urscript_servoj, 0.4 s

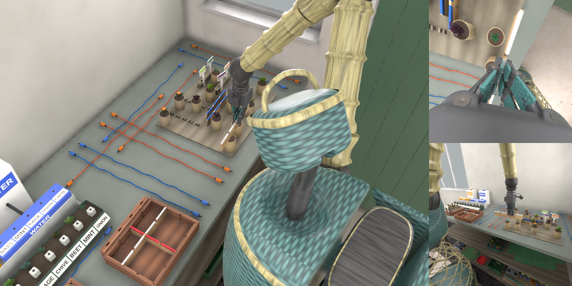R joints 165 31 -15 130 -47 -36 -84, 507 -444 968, 0 -1 -100, -98 -19 1, 4. Torso joints 611. Base. Camera -104 493 2060, 41 -53 -75, -78 -62 1
servoj([2.8877, 0.5372, -0.2636, 2.2674, -0.8238, -0.6202, -1.4719])
rq_move(246)
set_torso([0.611])
set_base([0.000, 0.000, 0.0000])

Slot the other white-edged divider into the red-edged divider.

servoj([2.8382, 0.4041, -0.1119, 2.3814, -0.7581, -0.5207, -1.3084])
rq_move(255)
set_base([0.000, 0.000, 0.0003])
